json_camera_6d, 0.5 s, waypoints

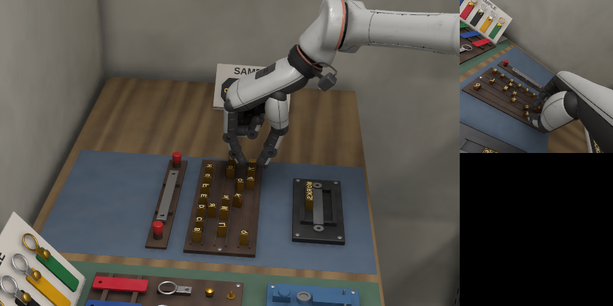R 40 7 1401, -4 86 50, -99 -9 9, 6, tips 21 47 177, 22 86 178, 9 62 100, -14 58 89, -31 57 82. Base. Camera 799, 3 -86 -51
{"arm": {"position": [0.040, 0.007, 1.401], "rotation": [-0.120, 0.493, -0.861, -0.992, -0.092, 0.086], "gripper": 0.006, "thumb": [0.021, 0.047, 0.177], "index": [0.022, 0.086, 0.178], "middle": [0.009, 0.062, 0.100], "ring": [-0.014, 0.058, 0.089], "little": [-0.031, 0.057, 0.082]}, "base": [0.000, 0.000, 0.000]}

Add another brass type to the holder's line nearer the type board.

{"arm": {"position": [-0.035, -0.008, 1.444], "rotation": [-0.118, 0.497, -0.859, -0.992, -0.090, 0.084], "gripper": 0.006, "thumb": [0.022, 0.047, 0.177], "index": [0.022, 0.086, 0.178], "middle": [0.009, 0.062, 0.106], "ring": [-0.014, 0.058, 0.093], "little": [-0.030, 0.056, 0.084]}, "base": [0.000, 0.000, 0.000]}
